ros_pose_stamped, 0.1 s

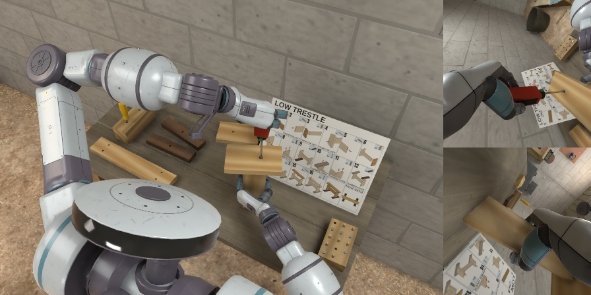R 635 42 126, 96 28 -2, -28 96 -1, 25, tips 22 28 150, 30 81 151, 6 66 152. L 602 14 467, 70 14 -70, -18 98 1, 35, tips 24 -31 153, 30 -86 155, 6 -85 155. Base. Camera -73 -300 1222, 53 36 -77, 51 -86 -4
right_pose: {position: {x: 0.6350, y: 0.0421, z: 0.1260}, orientation: {x: -0.106, y: 0.705, z: 0.098, w: 0.695}}
right_gripper: {position: 0.0249}
right_thumb: {thumb_x: 0.0220, thumb_y: 0.0281, thumb_z: 0.1497}
right_index: {index_x: 0.0302, index_y: 0.0806, index_z: 0.1513}
right_middle: {middle_x: 0.0061, middle_y: 0.0662, middle_z: 0.1518}
left_pose: {position: {x: 0.6020, y: 0.0138, z: 0.4666}, orientation: {x: -0.084, y: 0.918, z: 0.039, w: 0.385}}
left_gripper: {position: 0.0345}
left_thumb: {thumb_x: 0.0238, thumb_y: -0.0307, thumb_z: 0.1527}
left_index: {index_x: 0.0298, index_y: -0.0862, index_z: 0.1548}
left_middle: {middle_x: 0.0057, middle_y: -0.0850, middle_z: 0.1547}
base: {forward: 0.0000, left: 0.0000, turn_left: 0.000}

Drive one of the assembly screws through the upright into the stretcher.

right_pose: {position: {x: 0.6350, y: 0.0437, z: 0.1262}, orientation: {x: -0.116, y: 0.701, z: 0.100, w: 0.696}}
right_gripper: {position: 0.0097}
right_thumb: {thumb_x: 0.0245, thumb_y: 0.0711, thumb_z: 0.1357}
right_index: {index_x: 0.0292, index_y: 0.0660, index_z: 0.1478}
right_middle: {middle_x: 0.0065, middle_y: 0.0580, middle_z: 0.1488}
left_pose: {position: {x: 0.6013, y: 0.0127, z: 0.4636}, orientation: {x: -0.072, y: 0.920, z: 0.032, w: 0.385}}
left_gripper: {position: 0.0197}
left_thumb: {thumb_x: 0.0247, thumb_y: -0.0785, thumb_z: 0.1328}
left_index: {index_x: 0.0293, index_y: -0.0503, index_z: 0.1404}
left_middle: {middle_x: 0.0062, middle_y: -0.0675, middle_z: 0.1481}
base: {forward: 0.0000, left: 0.0001, turn_left: 0.000}
